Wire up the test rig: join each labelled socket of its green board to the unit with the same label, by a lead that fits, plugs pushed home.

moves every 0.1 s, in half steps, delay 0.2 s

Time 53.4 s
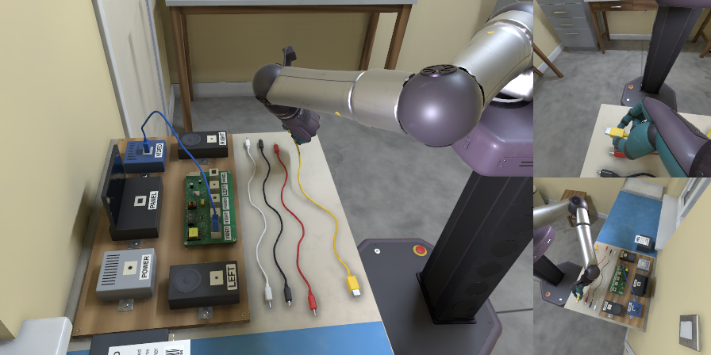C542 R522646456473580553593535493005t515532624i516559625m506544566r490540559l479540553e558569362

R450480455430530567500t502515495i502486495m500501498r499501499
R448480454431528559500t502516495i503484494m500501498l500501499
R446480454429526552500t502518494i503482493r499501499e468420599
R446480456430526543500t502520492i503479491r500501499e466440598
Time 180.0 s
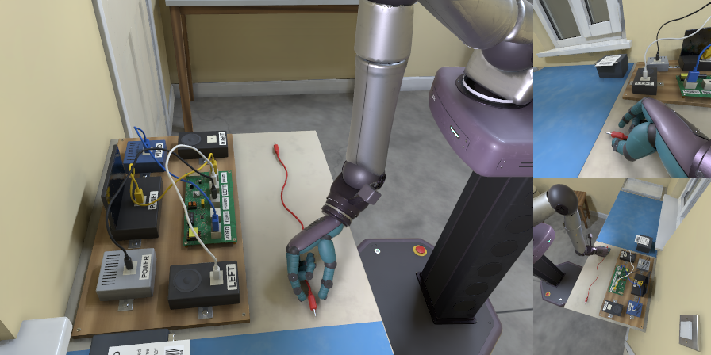C542 R526659349508570429401500489011t515529624i515565626m506543574r490540566l479539560e544538393

R501502503
hold
Rt499500500
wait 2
Rt499504500i500495500
hold
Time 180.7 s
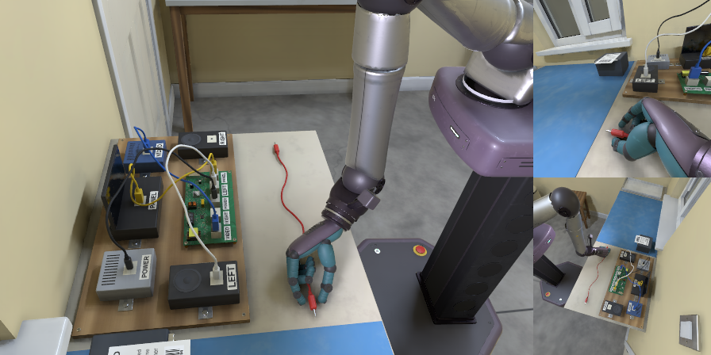C542 R527661349508570429401500489011t516529624i515565626m506543574r490540566l479539560e543540392

Rt499505500i500494500
Rt499505500i500494500
Ri501494500
Rt499505500i501494500
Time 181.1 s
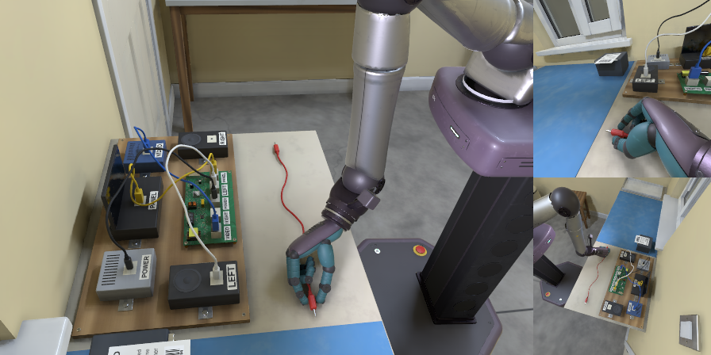C542 R527661349508570429401500489004t516533624i516560626m506543574r490540566l479539560e543540392

Rt499506498i501493498
Rt501516494i503483493m500500498r500500498l500500498
Rt502526488i505474487m500500497r500500497
Rt501521492i503480491l501500497
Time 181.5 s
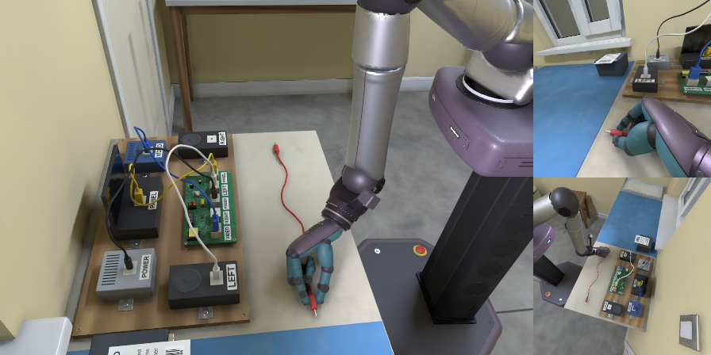C542 R527661349508570429401500489001t516534625i516557626m506543574r490540566l479539560e543540392

Rt500513496i502489496m500500497r500500497l501501497
Rt500513496i499487495m500500497r500500497
Rt501514496i493488495m500500497l500500498
Rt502517494i499482492m500500497r500500497l500500498
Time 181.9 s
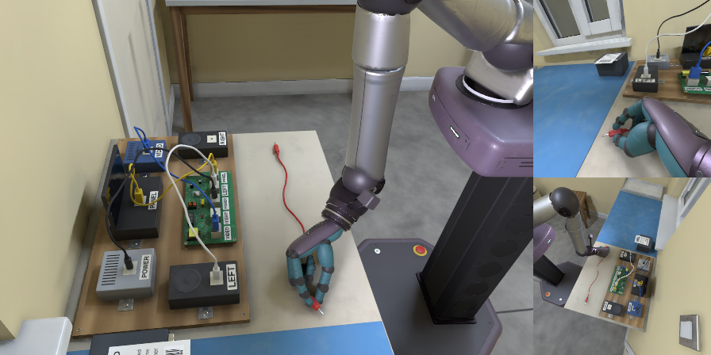C542 R527661349508570429401500489000t515536624i523556626m506544570r490540562l479539556e543540392

Rt502520493i502479491m500500497l500500498
Rt502523491i503476489m500500497r500501497l500501498
Rt502526490i505474488m500500497l500501498
R501496503t503527488i506473486l500501498
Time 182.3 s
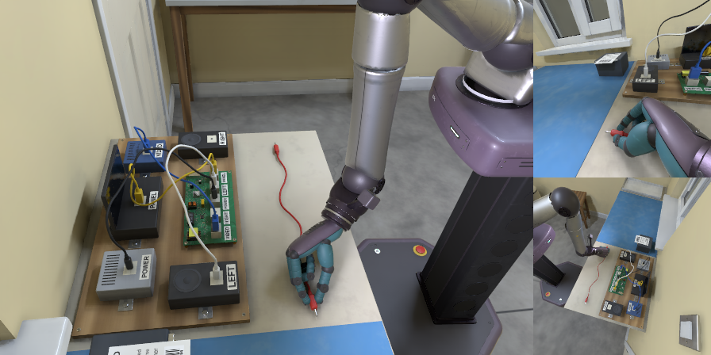C542 R527661349508570429401500489000t515535624i516556626m506544566r491540559l479540554e543540392

R499488504501498503500t502526489i505474487m500501498r499501498e509490493
R495476507502498507500t501521492i504478490l500501499e512478496
R492456512504494512500t501513496i502486495m500501498l500501499e519462500
R485440518507492522500t501511497i501488496r500502499
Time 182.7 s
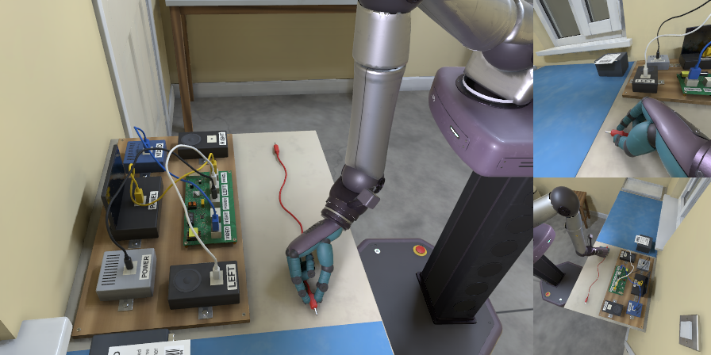C542 R526660349508571430401499489000t515536624i516556626m506544564r490541557l479541552e544539392

R478432528513486536500
R472432537518480553500i502488496
R468444544526472571500t502512496
R464458549535468582500t502513495i502487495
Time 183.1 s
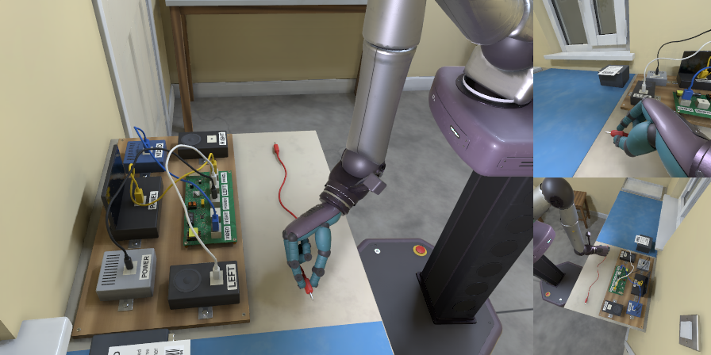C542 R523651353501575434403486483001t514535625i516557626m506545562r490543556l478542551e547532392

R463470553541468588500t503515495i503485494e514524452
R462478555545470590500t502517494i503483493
R461480556548472587500t503520493i504481492
R459482556550472581500t503522492i504480491
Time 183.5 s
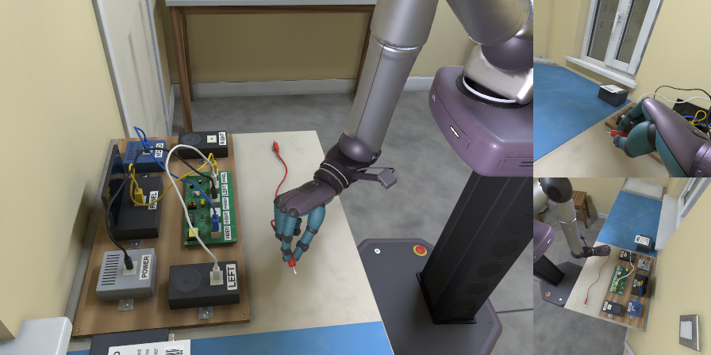C542 R516644361475582448423451460001t514535624i516556626m506545562r490543556l478542551e551530388

R459482556554474571500t503524491i501478490
R457482557554474563500t506522491i498478489
R458482555554476553500
R455482556555474544500
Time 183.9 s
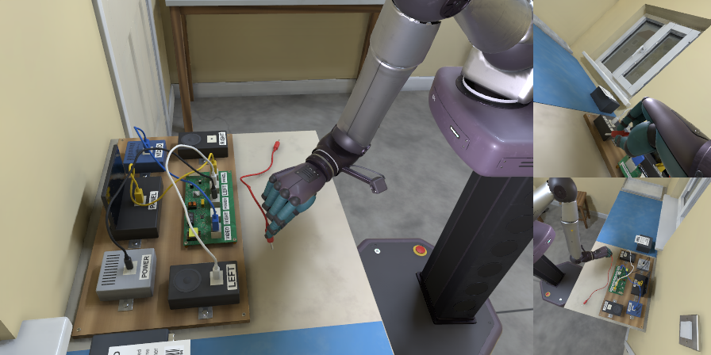C542 R508641371445576465457439433000t512536624i516556626m506545562r490543556l478542551e552536381

R455482556556474534500e520506473
R454480560556472528500t506520493i503481492
R453480558555470519500t505513496i501487495
R451480557552468514500t505510497i499489496
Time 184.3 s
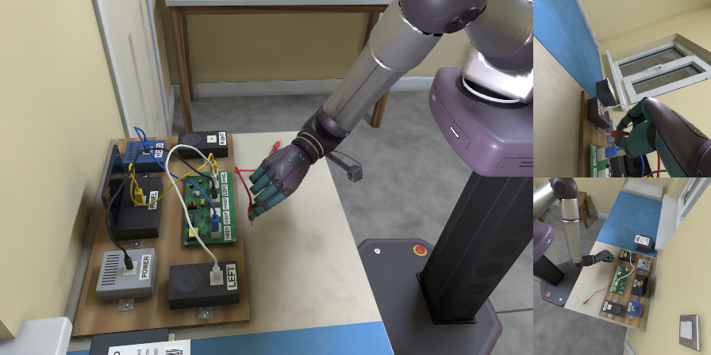C542 R499638381431569479483457411000t513536624i517556626m506545562r490543556l478542551e555538377

R449488550545468509500i495489495
R447498543539472505500i500489496
R449512531527480503500
R456522518516486501500
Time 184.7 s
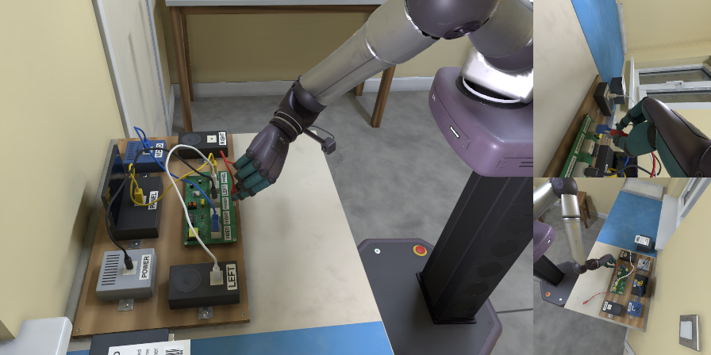C542 R491635390429569486503484401001t516535624i517557626m506545562r490543556l478542551e556538374

R468530508
R478528503e483534500
R489522501t500511496
R496514501500500500500
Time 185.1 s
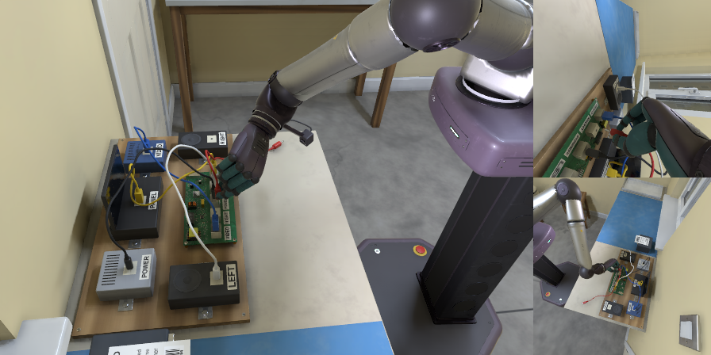C542 R483639393429569487511493401001t517535624i517557626m506545562r490543556l478542551e553543375

R501508503
hold
hold
hold
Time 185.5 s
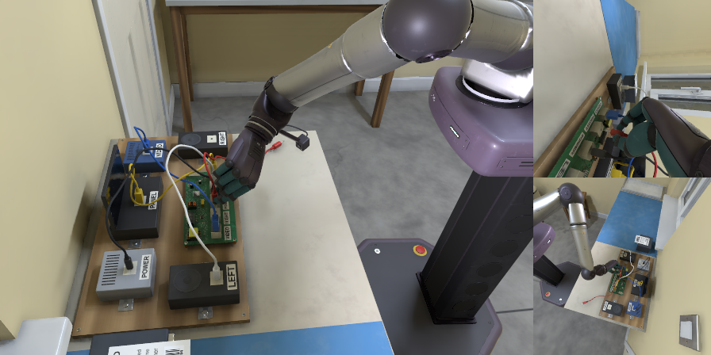C542 R482642393429570487512494401001t516535624i517557626m506545562r490543556l478542551e551546375

R503504499506500502500
R503508497511500504500
R503510497511500504500
R504510499
R502508501
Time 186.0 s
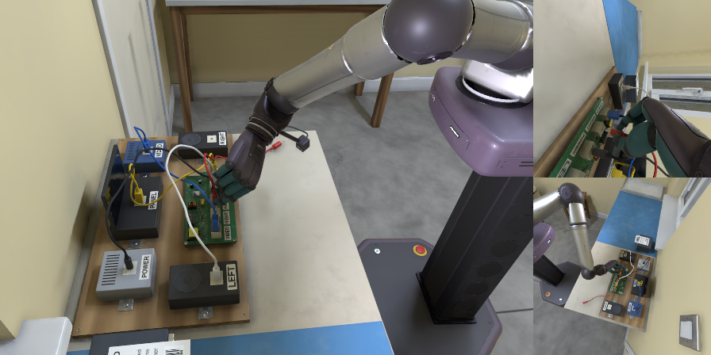C542 R482643392429569489512496401001t516535624i517557626m506545562r490543556l478542551e552547374

R500506500
R496502499t499511497
R496502499
R498502499
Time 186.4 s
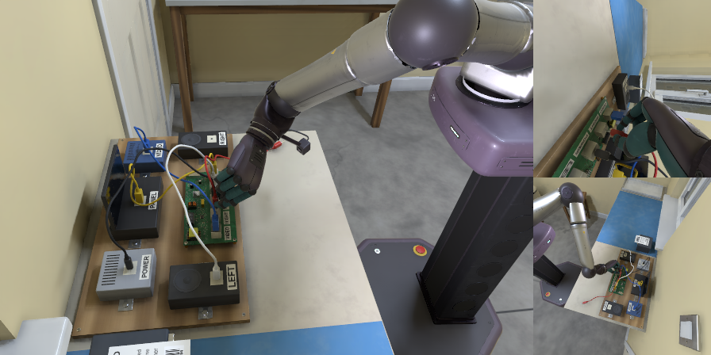C542 R482645392428569491512499401001t516535624i517557626m506545562r490543556l478542551e553547373

R502504501
R503506503t502513496i502486495m500500501
R503510503t502516495i502484494
Rt503518494i502482493
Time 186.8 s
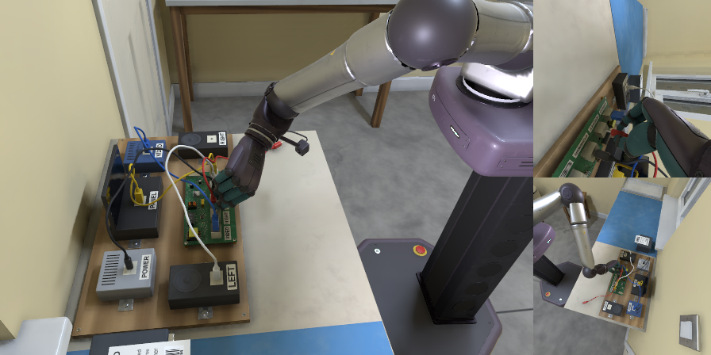C542 R482645392428569491512499401001t514535624i517557626m506545562r490543556l478542551e553548373

Rt504519493i503479491
Rt505521492i504477490
Rt506521492i504475489
hold
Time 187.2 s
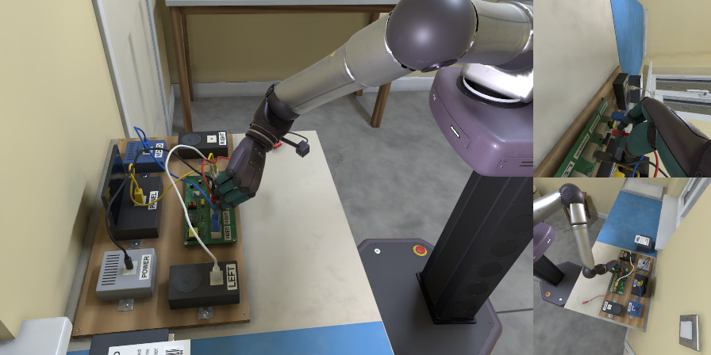C542 R482645392428569491512499401000t512537624i517557626m506545563r490543556l478542551e552548373

Rt510513496i499484493
Rt512510497i501488495m500500499
Ri502489496
Rt512512497
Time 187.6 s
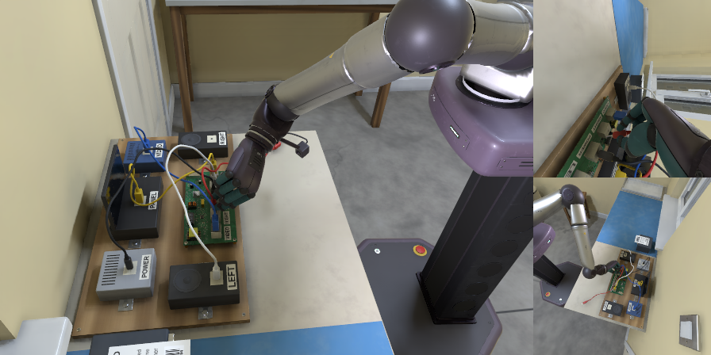C542 R482646392428569491511499401000t508537623i516556626m506545563r490543556l478542551e552549373

Rt512515495i502487495
Rt511517494i502485494
R502504501t512522492i503480492m500500501
R502508501498500499500t512525490i504477490
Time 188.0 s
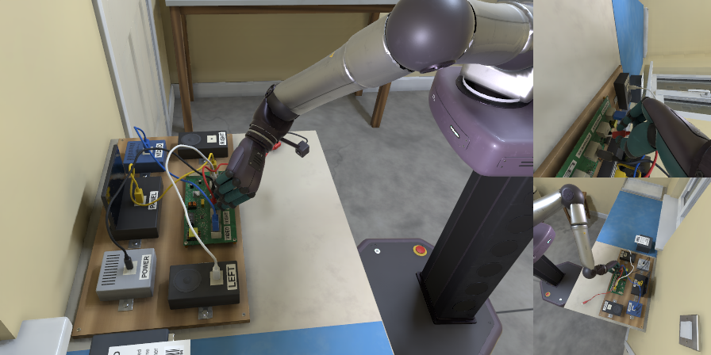C542 R482646392428569491511499401000t510535624i516556625m506545562r490543556l478542551e552549373

R503512503496500501500t512525490i503475488
R502514507494500500500t511521491i500472485
R502512507494500500500t514521492i502473487
Rt516521491
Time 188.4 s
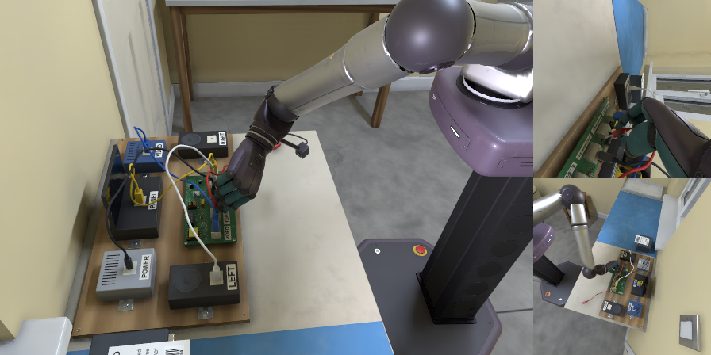C542 R482647392428569491512499401000t510539622i519557626m506545563r490543556l478542551e552549373

hold
R501510504499500497500t518522491i504474488
hold
hold
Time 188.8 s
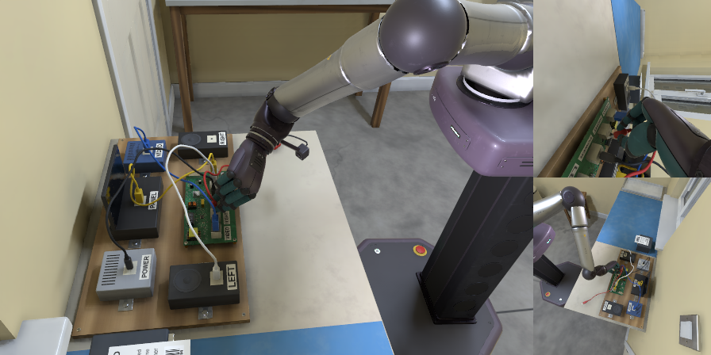C542 R482647392427568489512496401000t508539622i516557626m506545563r490543556l478542551e551550374

R501504504t514520492i503476489
R502500505t508509498i500489496
Rt500499500i500501500
R501500504499500497500t500497500i500502500
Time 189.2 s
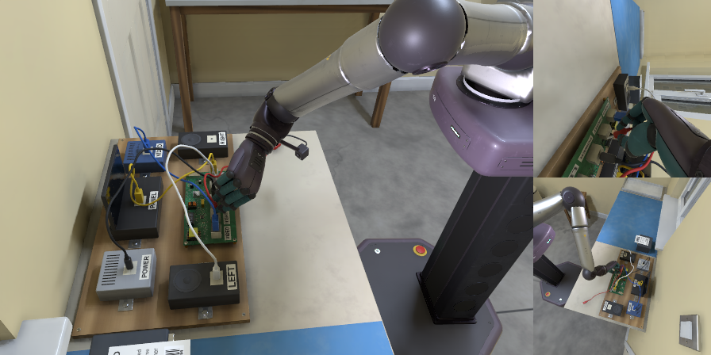C542 R482647392428568488512496401000t508539622i518557626m506545563r490543556l478542551e550550375

R497496503500500487500t501495500i501504500
R496490501503500473500t504492501i499506499m500500502r500499502l500499501
R492484499504498459500t507492502m500498507r500498506l501498505
R487480500505498449500t506496501i499502499m500499505r500498504l500499504e495486513
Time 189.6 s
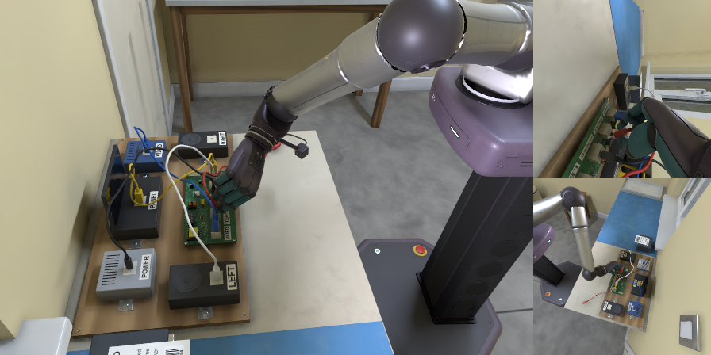C542 R482647392429570488512495401002t507536622i517560626m506545563r490543556l478542551e550549375

R487482502505498449500t504499501i499499500m500498505r500497504l500499503
R489484501505498455500m500499504r500498504l500500502
R496490501503498472500i499499500
R499494502501500485500
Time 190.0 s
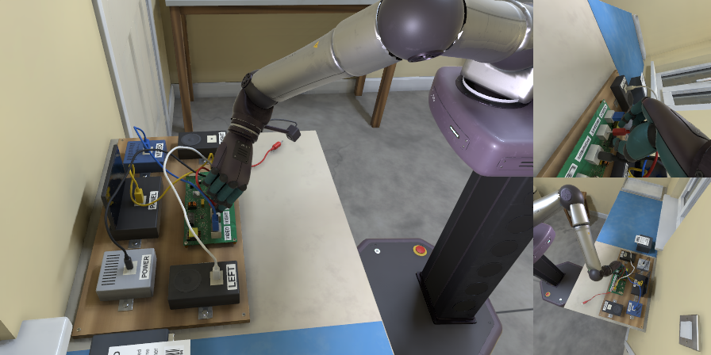C542 R481645392450586489512495401009t514530624i516565625m506543569r490541561l478540555e550547377

Rm500501502r500500502l500500502
R501498503
R501498503500500500500r500501501
Rm500501501r500501501l501500501
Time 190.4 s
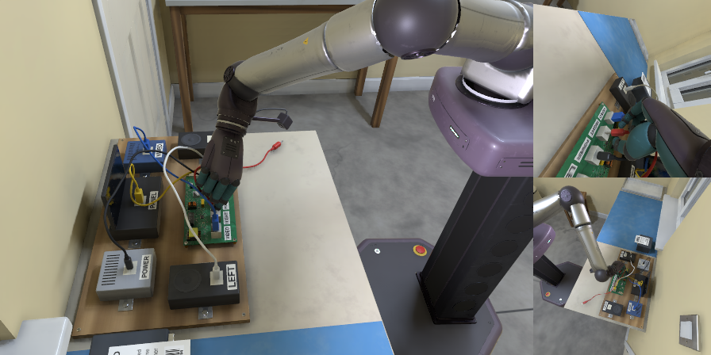C542 R481645392461592490512495401008t514530624i515564625m506542572r490539564l478540557e549547378

R500498500t500505500i500495500l501499502
R500500500
Ri500495500
R500500500t501504500i501494500
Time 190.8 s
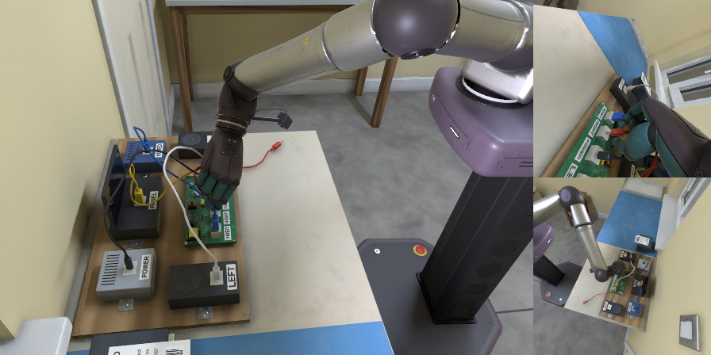C542 R481644392461592491512495401008t515531624i515563626m506544574r490540566l479540559e549547378

Rt500501500i500498500
Rt501509498i502490497m500500499r500500499l500500499
Rt502518494i503482493m500500497r500500497l500500497
Rt503522492i504478491l501500497
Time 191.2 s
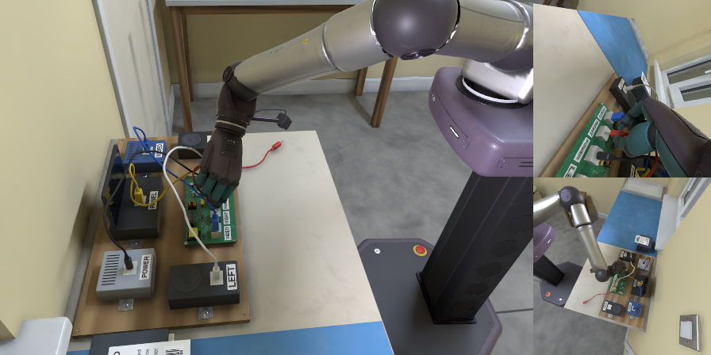C542 R480645392461592490512495401002t515534625i516559626m506544574r490540566l479539560e549547378

Rm500500497r500500497
Rm500500497r500500497l501501497
R503498503499500502500t503523491i504478490m500500497
R503496503497500508500t503524491m500500497r500500497
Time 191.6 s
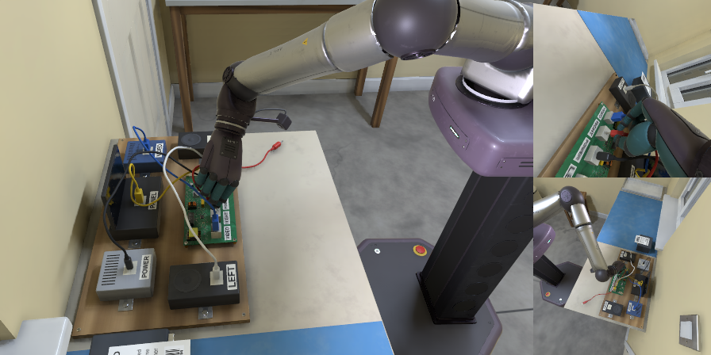C542 R480645392461592491512495401000t514535624i516557625m506544571r490540563l479539557e549547378

R506494502495500520500i504477490m500500497r500500497l500500498
R509492503491500531500m500500497l500500498
R513494505488500540500
R515496505487500544500m500500497r499501498l500501498
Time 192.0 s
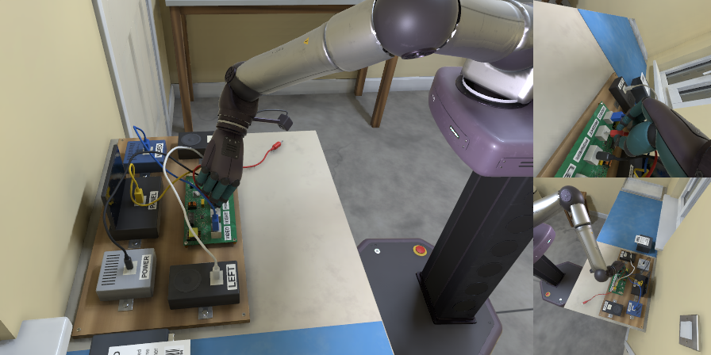C542 R480644392458590489512494401000t514536624i517557626m506544567r491540560l479540554e549546378

R515498505487500542500
R511500504490500535500e494514500
R509500505493500525500m500501499r500502499l500501499
hold
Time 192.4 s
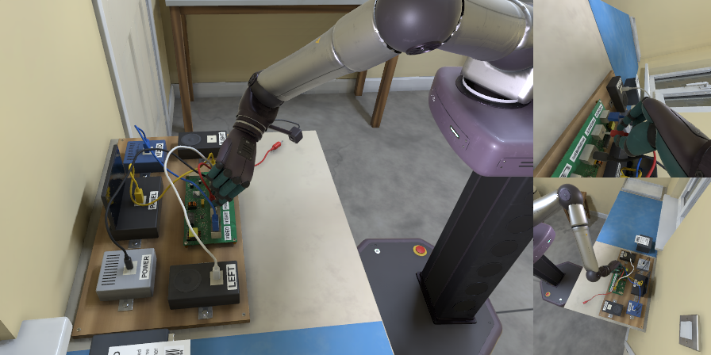C542 R481643392438577484514490401000t514536625i516556626m507544564r490541557l479541552e549545379

R503500503497500508500
hold
hold
R502498501
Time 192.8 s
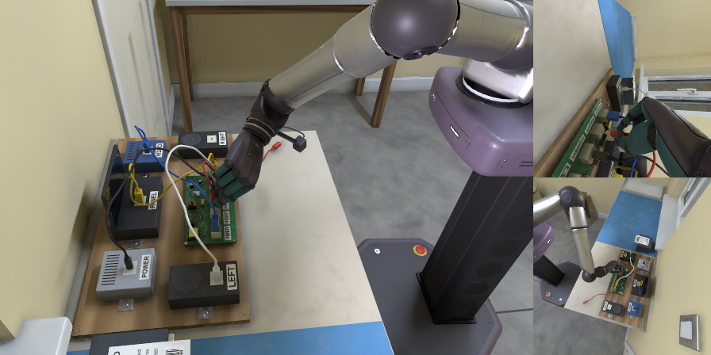C542 R482643392430569482515489402000t514536625i516556626m507545563r490542556l478542551e549547378

hold
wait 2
R503498503494500498500
R506500506491500497500
R506504506
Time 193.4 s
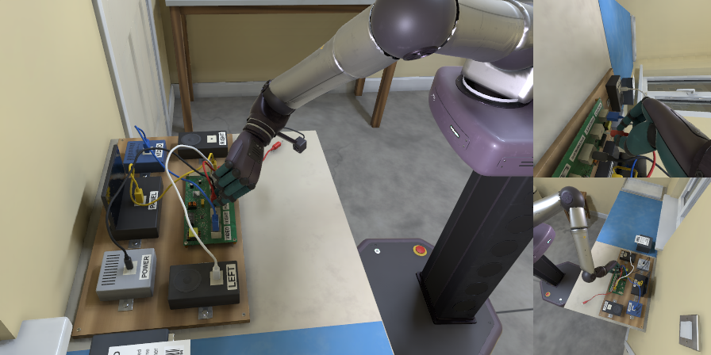C542 R482643392430569481515489402000t514536625i516556626m507545563r490542556l478542551e548547378

R507506505494500498500
R502506501
R500504500
R496502499
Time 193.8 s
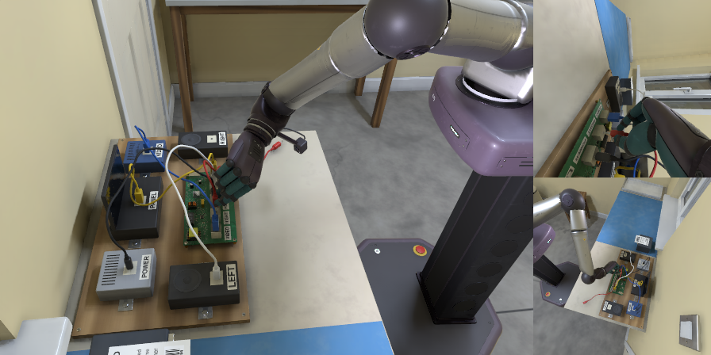C542 R483644392431569478515484402000t514536625i516556626m507545563r490542556l478542551e547548380

R496502499
R498502499
R502504501
hold
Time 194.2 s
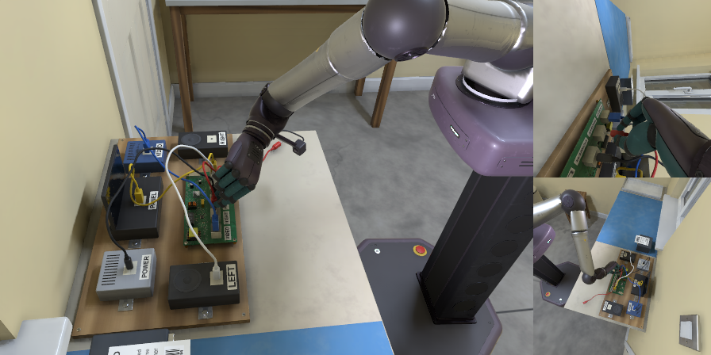C542 R482645392431569478515484402000t514536625i516556626m507545563r490542556l478542551e546548381

R503502503
hold
hold
hold
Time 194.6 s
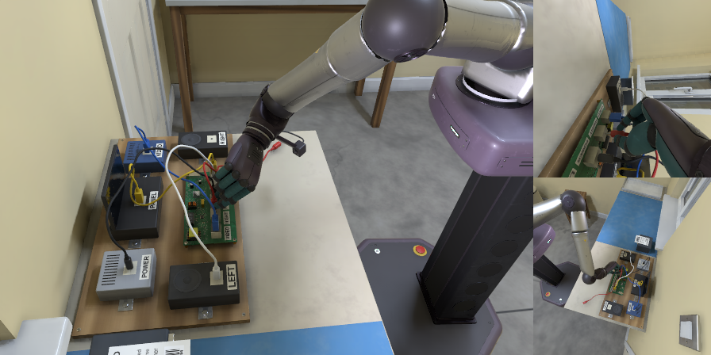C542 R482645392431569478515484402000t513536624i516556626m507545563r490542556l478542551e546549381

R501504503t505526489i505475488
R501508503t505528488i505473487r500501499
R503512503498500499500t505529487i505472486
R502514505494500498500
R502516505492500497500i505472486
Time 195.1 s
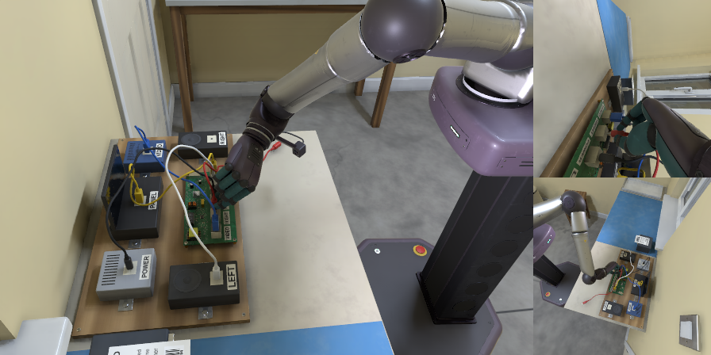C542 R482646392431569478515484402000t513536624i516557626m507545563r490543556l478542551e546549381

R500516506492500499500
hold
hold
Rt509527488
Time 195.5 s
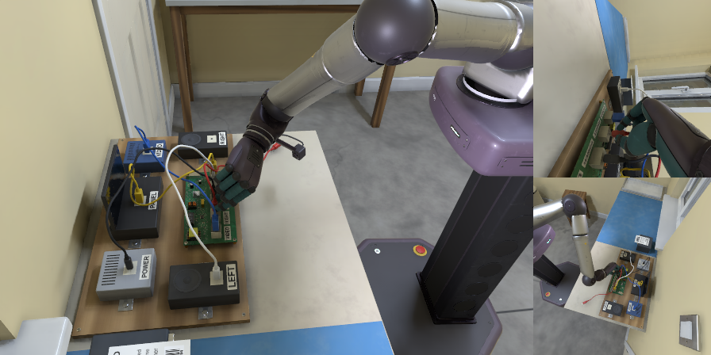C542 R482647392431568475515479403000t511537624i516557626m507545563r490543556l478542551e544551383

hold
hold
R501504504t505514495i503485494
R502500505t499500500i500499500
